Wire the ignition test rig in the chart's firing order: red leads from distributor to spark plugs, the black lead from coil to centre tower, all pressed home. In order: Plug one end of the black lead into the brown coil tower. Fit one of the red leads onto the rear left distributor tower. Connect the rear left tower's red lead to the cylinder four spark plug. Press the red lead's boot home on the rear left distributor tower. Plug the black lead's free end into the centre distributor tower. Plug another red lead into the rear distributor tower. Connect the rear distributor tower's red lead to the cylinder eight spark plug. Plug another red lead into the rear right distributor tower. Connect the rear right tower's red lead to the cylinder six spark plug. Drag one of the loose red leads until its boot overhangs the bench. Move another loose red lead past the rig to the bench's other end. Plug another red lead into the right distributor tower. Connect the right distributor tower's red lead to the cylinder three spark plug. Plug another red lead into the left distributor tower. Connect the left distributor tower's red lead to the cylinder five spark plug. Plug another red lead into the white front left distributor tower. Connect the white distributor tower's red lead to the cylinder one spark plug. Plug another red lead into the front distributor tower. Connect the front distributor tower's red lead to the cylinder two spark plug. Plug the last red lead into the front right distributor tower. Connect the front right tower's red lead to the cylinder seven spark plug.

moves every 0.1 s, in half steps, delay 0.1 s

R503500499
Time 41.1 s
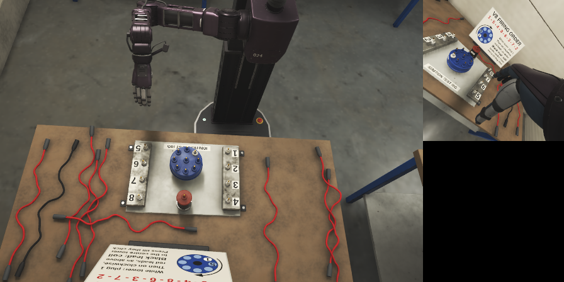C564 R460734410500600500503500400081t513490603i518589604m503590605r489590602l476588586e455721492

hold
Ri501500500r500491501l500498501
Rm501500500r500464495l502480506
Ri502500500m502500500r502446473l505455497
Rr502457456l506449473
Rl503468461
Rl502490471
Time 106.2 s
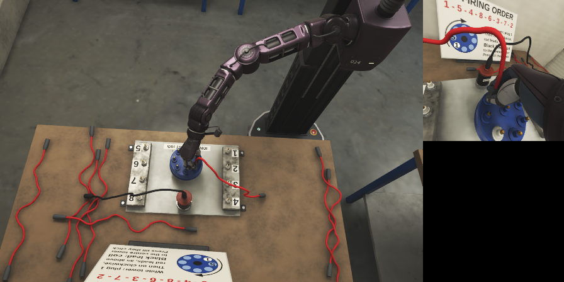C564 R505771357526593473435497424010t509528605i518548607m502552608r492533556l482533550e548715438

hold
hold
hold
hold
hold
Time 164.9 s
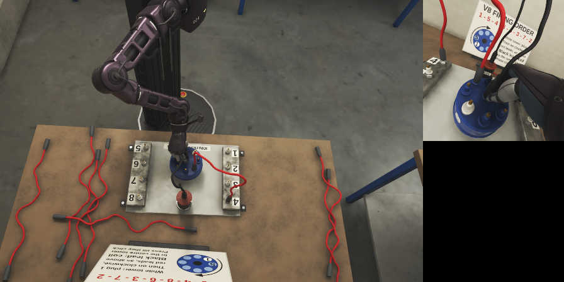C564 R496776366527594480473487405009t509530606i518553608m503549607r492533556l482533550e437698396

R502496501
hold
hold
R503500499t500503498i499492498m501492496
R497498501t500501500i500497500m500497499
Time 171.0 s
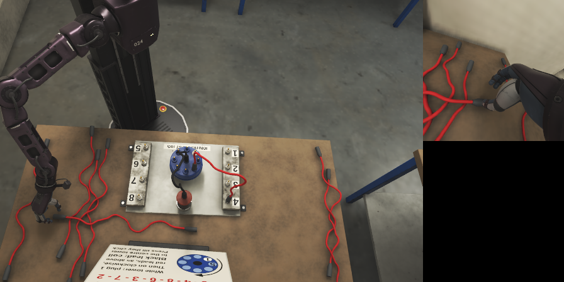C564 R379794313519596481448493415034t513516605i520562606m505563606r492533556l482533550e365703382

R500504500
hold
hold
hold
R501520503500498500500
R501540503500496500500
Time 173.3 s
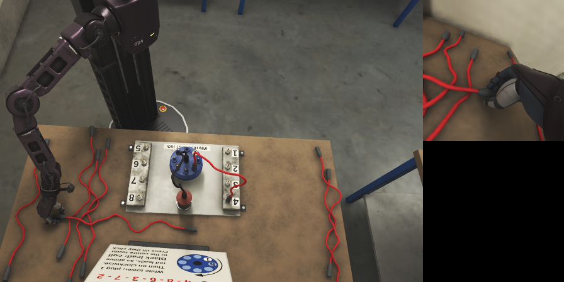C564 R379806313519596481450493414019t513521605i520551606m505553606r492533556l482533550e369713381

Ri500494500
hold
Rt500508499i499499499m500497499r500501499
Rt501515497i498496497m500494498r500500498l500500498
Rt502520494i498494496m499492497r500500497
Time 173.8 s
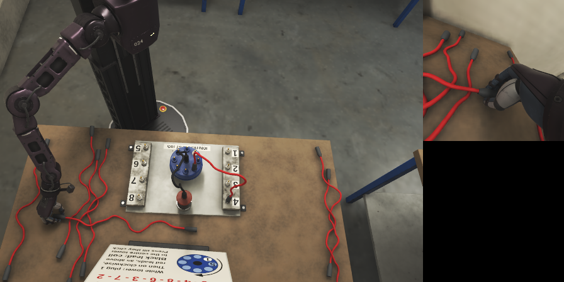C564 R379806313519596481450493414016t513521604i521546606m505553605r492533555l482533550e369713381

Ri498492497
R495490491t502514495i498491496m499493497r500500498l501500498
R485470476t500499501i499495499m500499500r500500498
R471448458t500497502i500500501m501502502r500500498l501501498
R462432448500504500500i500500501r500500498l500500498
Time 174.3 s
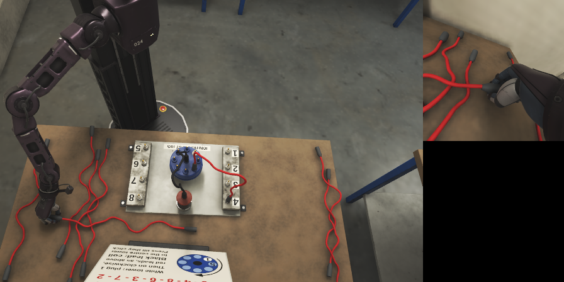C564 R378804310519596482450493414000t513535601i519542603m504544602r492533552l483533547e369713381

R457422463500508500500t501503500i500499500m500500501r500500498l500500498
R453416496500512500500r500501498l500500498
R461430542500512500500m500498500
R475452585502512501500i500497500l500501499
R491478612503512499500t500505498i499496499m500498499r500501499
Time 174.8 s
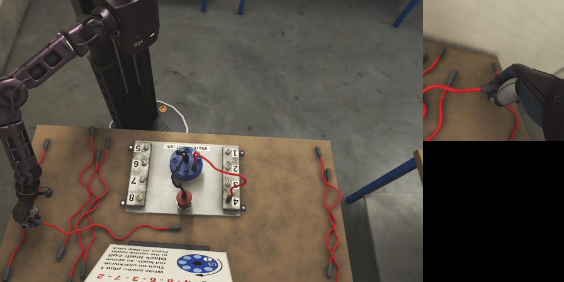C564 R367787306518596480444494417000t513533603i520543605m505545604r492534549l482533544e364700383

R502494622503512499500t500507497i499495498m500498499
R509502620501510498500t501509497i498494498m500497499l500501499
R515506621501510498500t502509497i498494498m500497499r499501499e481468527
R516504595501508498500t502510496i498493497m500497498e483484523
R511502553t502511495i498492496e493492510
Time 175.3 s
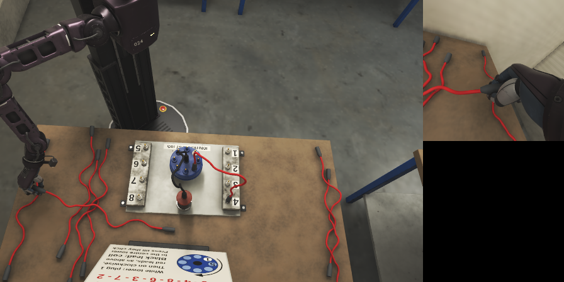C564 R367784337516596479436494424000t512534602i520543605m505542603r492535548l482535543e356685392

Rt503512495i498491496m499496498r500501499e499500502
Rt502507498i499495499m500499500
Rt501502500i499497500m500501501
hold
Ri498493497
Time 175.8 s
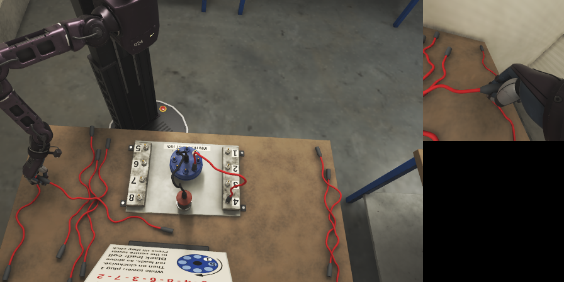C564 R368785341516596479435495424000t512534603i521544606m505542603r491536547l482535543e356685392

hold
Rt502506498i499495498r500500501
R503500499
R505500498 B500501498
R506500496500498500500 B500501497
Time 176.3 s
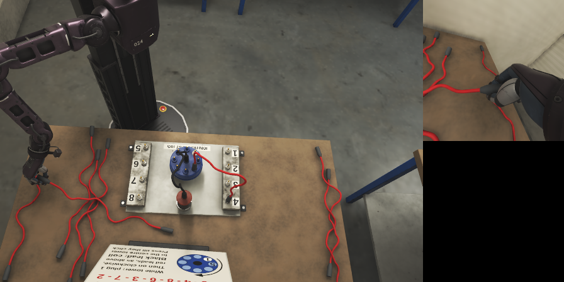C564 R368785341516596480435495424000t512533603i520542605m505543603r492536548l482535543e356685392

R508498497 B501501496
R509498495500498500500 B501502496
R510500493500498500500 B501503495
R510500492 B500503494
R510498492499496502500 B501503493
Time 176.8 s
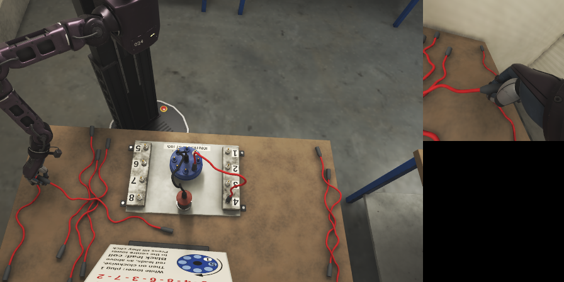C564 R368785341517596480435495424000t512533603i520543605m505543603r491536548l482535543e356685394

R511498490500496500500 B501503492
R514498489500496500500 B501503491
R516498485500496500500 B501504490
R516498485500494500500 B501505489
R518498484500494500500 B501505488
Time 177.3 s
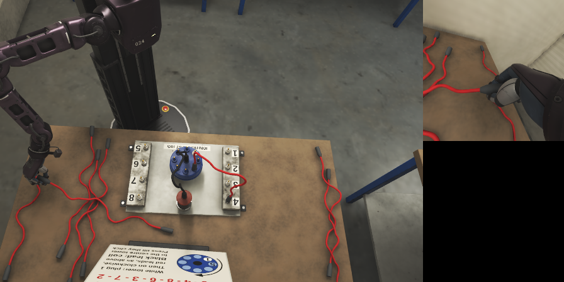C564 R368785340516597480435495424000t512533603i520543605m505543603r491536548l482535543e356686396

R521498483500494500500 B502505487
R519500482500494500500 B502505486
R520500480500494500500 B502505486
R522500479499494502500 B501506485
R523498478500494500500 B502507484
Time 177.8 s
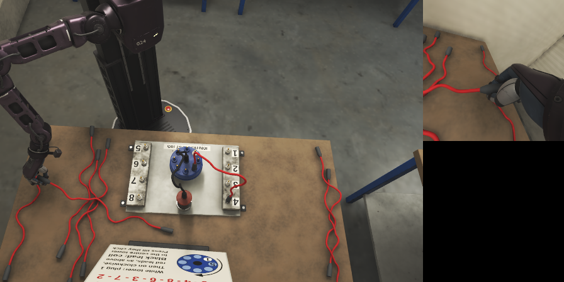C564 R368785340516597480435495424000t512533603i520543605m505543603r491536548l482535543e355689400

R525498478500492500500 B502507483
R525498478500492500500 B502507483
R527500475500492500500 B502507482
R527500475500492500500 B502507482
R528498473498492499500 B502507481
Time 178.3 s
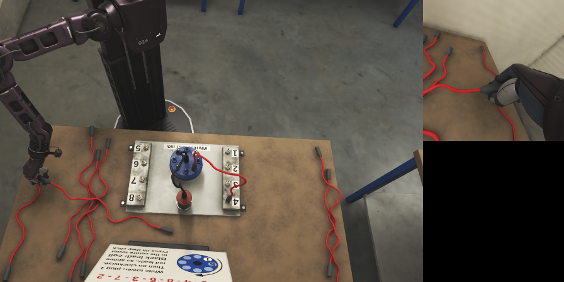C564 R368785341516597480435496424000t512533603i520543605m505543603r491536548l482535543e354692405

R528498473499492502500 B502508480
R530498472500492500500 B503509479
R530498472500490500500 B503509479
R531498470498490499500 B503508478
R532498468499490502500 B503508477
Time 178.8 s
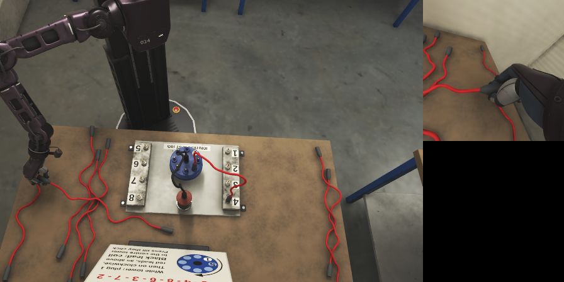C564 R368785340516597480435495424000t512533603i520543605m505543603r491536548l482535543e355695409

R532498468500490500500 B503509477
R532500468500490500500 B503510477
R534498469500490500500 B502510476
R536498468500490500500 B502509476
R535498467498490499500 B503509476
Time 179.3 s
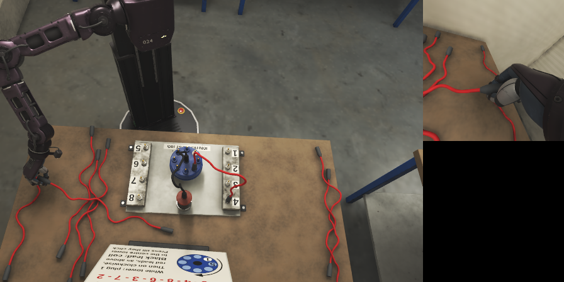C564 R368785340516597480435495424000t512533603i520543605m505543603r491536548l482535543e355700415

R534500465498490499500 B504510475
R535500466500488500500 B503510475
R538498465499488502500 B503510475
R536496468499490502500 B503510475
R535498466500490500500 B503511474
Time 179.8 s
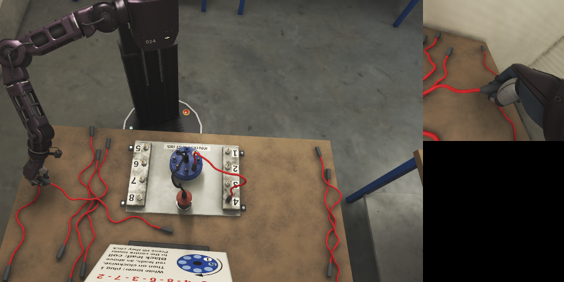C564 R368785340516597480436495424000t512533603i520543605m505543603r491536548l482535543e357706420

R536498464500488500500 B503511474
R536500464500488500500 B503510474
R538498465498488499500 B503510474
R535500466498490499500 B503510474
R535498466500490500500 B503510474
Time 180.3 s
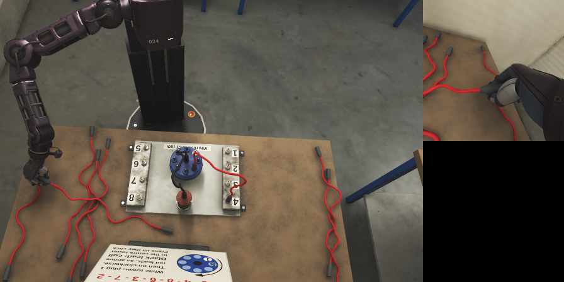C564 R368785340517597480436495424000t512533603i520543605m505543603r491536548l482535543e362712425

R537498466500490500500 B503510474
R538498465500488500500 B504511474
R537498466499488502500 B504511474
R538498465499488502500e520508470 B503510475
R535498466500490500500 B503510475
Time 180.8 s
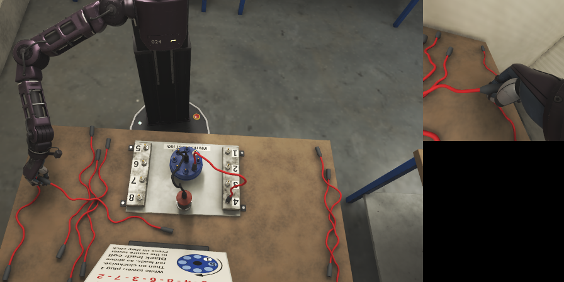C564 R368785340516597480436495424000t512533603i520543605m505543603r491536548l482535543e365715427

R535498467500490500500 B503510475
R535498467500490500500 B503510475
R535498467500490500500 B503510476
R535498467498490499500 B503510476
R534500469497490501500 B503509476
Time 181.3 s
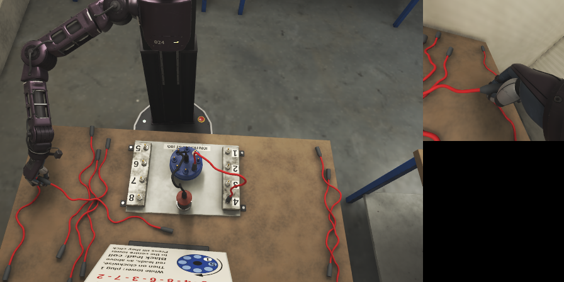C564 R369785340517597480435496424000t512533603i520543605m505543603r491536548l482535543e371718429

R534498469499490502500 B503509476
R534498469500490500500 B503509477
R534498469500490500500 B502509478
R531498470500490500500 B502509478
R530498472500490500500 B503509478
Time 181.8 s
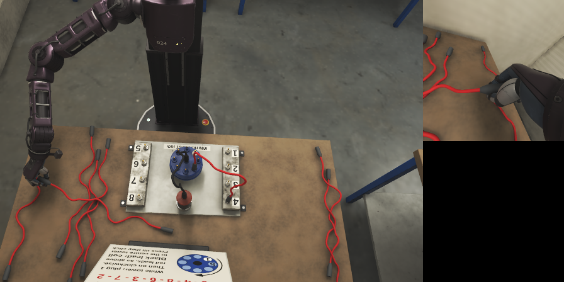C564 R369785339516597480436495424000t512533603i520543605m505543603r491536548l482535543e376720430

R529498474500490500500 B503508479
R529498474500492500500 B502508480
R529498474500492500500 B502508480
R529498476499492502500 B503508480
R527498475499492502500 B503507481
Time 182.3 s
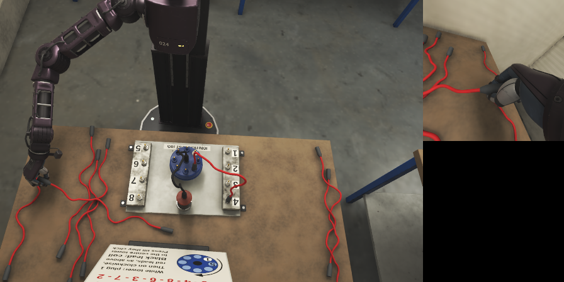C564 R369785339517597480436496424000t512533603i520543605m505543603r491536548l482535543e380721430

R527498475500492500500 B502507483
R523498478500492500500t503505499 B501507484
R524498480498492499500 B502507484
R523496482498494499500 B502506484
R522498481500494500500 B502506485
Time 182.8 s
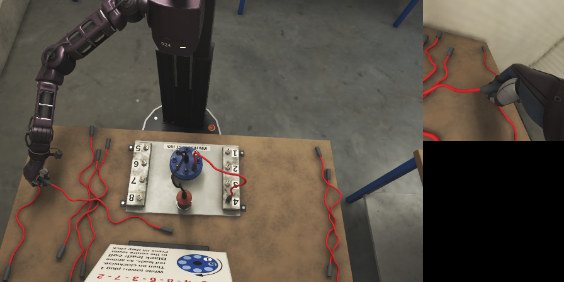C564 R369785339517597480436495423000t513533603i520543605m505543603r491536548l482535543e385722430

R522498481500494500500 B502505486
R521498483499494502500 B502505487
R518498484500496500500 B501505487
R517498486500496500500 B501505488
R517496488500496500500 B501504489
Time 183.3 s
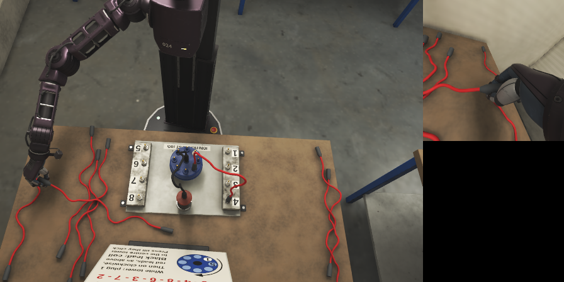C564 R369785339517597480436495423000t513533603i520543606m505543603r491536548l482535543e387723429

R517498488499496502500 B501504491
R514498489500496500500 B501503492
R513498491500496500500 B501503492
R512498492500496500500 B501503493
R510498493 B501503494
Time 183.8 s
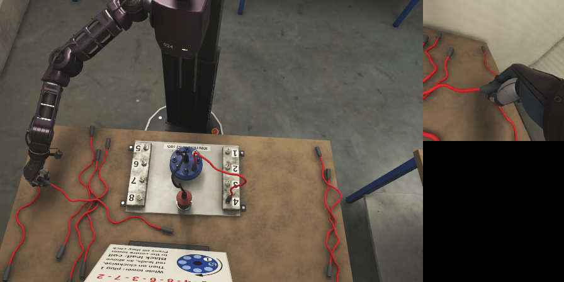C564 R369785339517597480436495423000t513533603i520543606m505543603r491536548l482535543e390723429

R509496495 B501502495
R509496495500498500500 B500501496
B500501497
R504498500t501505498i499497499 B500501498
R504498500
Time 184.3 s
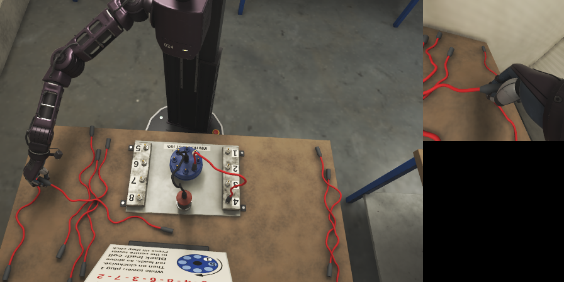C564 R369785339517597480436495423000t513533603i520543606m505543603r491536548l482535543e391723429

hold
hold
hold
R480496530500502500500
R462494560500504500500
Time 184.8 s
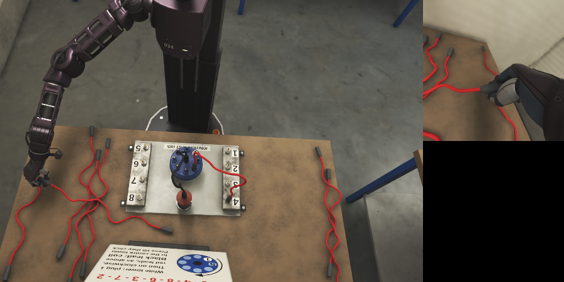C564 R369785339517597480436495423000t513534603i520543606m505543603r491536548l482535543e391723428

R472494591500508500500t501506498i499495498m500499500
R501496606500512500500t501504499i499496499
R521500615500516500500t501505499
R528504613500516500500t501507497i498495498m500499499r500500499
R529508612501516498500t501510496i497492497m500498499
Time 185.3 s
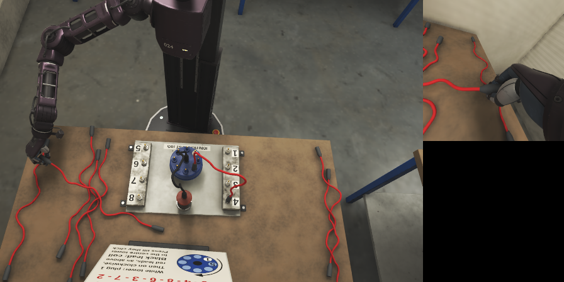C564 R365784363514597479429495430000t513533603i521544606m505542603r492536548l482535543e379721450

R529512612501518498500t502512496
R527516611500518500500t502512495i498493497m500497498
R528518609500518500500t502513495i498491497m499496498e488470571
R529520612500518500500
R529522612500518500500
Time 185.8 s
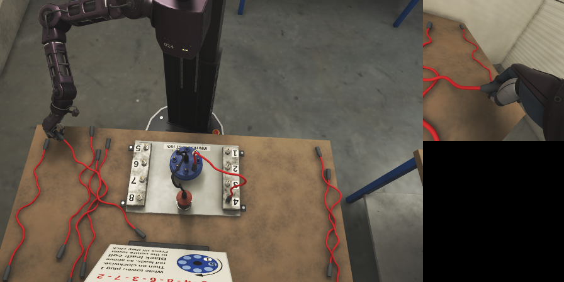C564 R371788390510597476419494442000t513536602i520544606m505541603r492536547l482535543e374717472

R528526609500516500500i497489496
R526528608500516500500
R527534606500516500500
R526538602499514502500
R525548599500512500500t502511496i498491497m501498500
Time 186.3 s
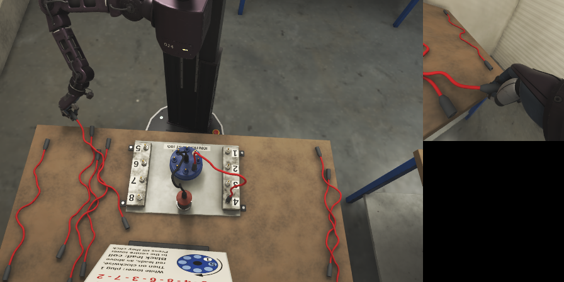C564 R378796420506596474411493455000t513535602i520544606m504540602r492536547l482535543e373710485

R523554594500508500500t501506499i499494498m501501501
R520566586t501504499
R519574574502502501500i498495498m500501500
R515574544
R510568516t501506498i499497499m500499500e514554489
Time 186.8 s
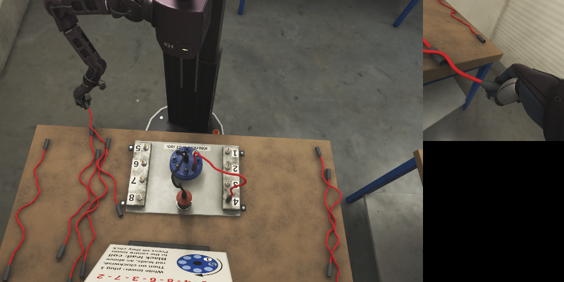C564 R382810438505596474409493458000t513534603i520541605m505542604r492536547l482535543e375714488

R505546498t501507498
R501522492t501509497m500498499
R502508496t501503499i499496498m500499499
R501504498t501503499i499495498m500498499
R500502500i499496498
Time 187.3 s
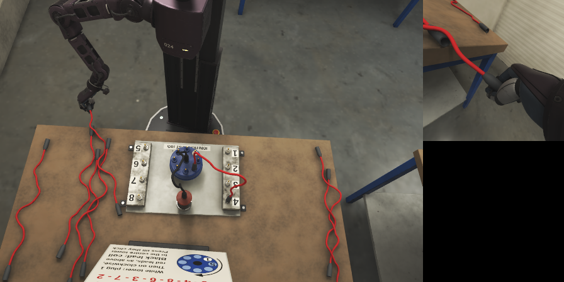C564 R383819438505596474409493458000t513535603i520541605m505542604r492536547l482535543e377723486

Ri499497499
hold
hold
Rt500502499i499499499m500501500r500499501l500500501
Rt500494501i501508501m500509501r500498502l501498502
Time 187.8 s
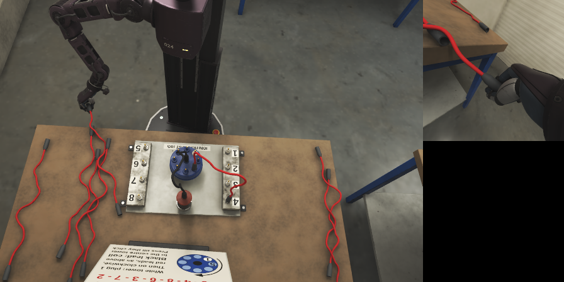C564 R383819438505596474409493458000t513535603i520541605m505542604r492536547l482535543e377723486

Rt500485502i501516501m501517502r500498506l500499504
Rt500482501i501519500m500518501r500499504l500499504
Rt500487501i500514500r500500503l500499503
Ri499508499m499506500r500500502l500500501
Rl500500501
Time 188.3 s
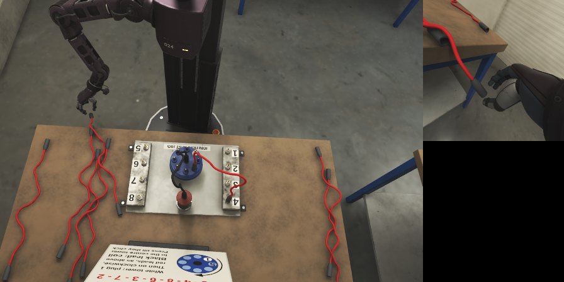C564 R383819438505596474409493458030t513518605i521561606m506561605r492534552l482533547e377723486

Rr500500502l500500501
Rr500500502
Rl501500501
R501482503l501500501
R499452508
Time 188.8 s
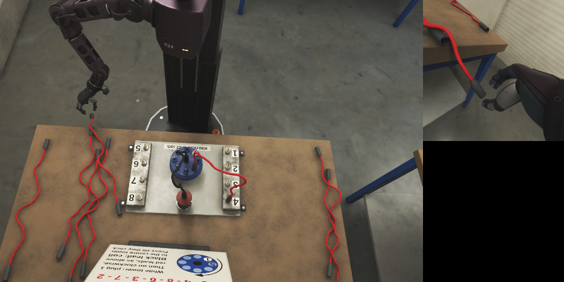C564 R383819438505596474409493458033t513517605i520563605m505562605r492534555l482533549e377723486

R491432516l500500501
R478434521
R467450520
R463466518
R469480515
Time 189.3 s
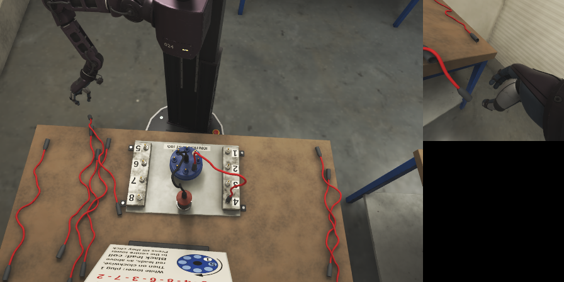C564 R377805443504596474409493458033t513517605i520563605m505562605r492534555l482533550e374709490

R481490509
R492498503
R497500501
R498502499
hold
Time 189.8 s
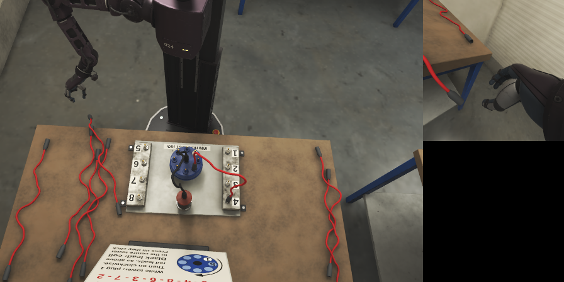C564 R373804445505596474409493458033t513517605i520563605m505562605r492534555l482533550e373705491

hold
hold
hold
R503498499
hold
